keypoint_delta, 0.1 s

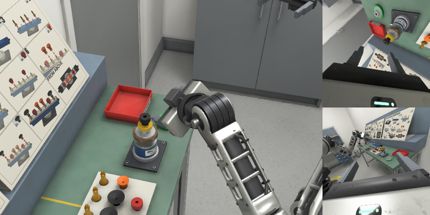R 340 546 1091, -71 7 -71, -70 6 71, 110. L 20 600 717, -37 54 76, -61 47 -64, 70. Base. Camera 807, 1 65 76, 100 -1 0

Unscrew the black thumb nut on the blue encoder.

R500500500 L486491518488494492527554475 B500500500
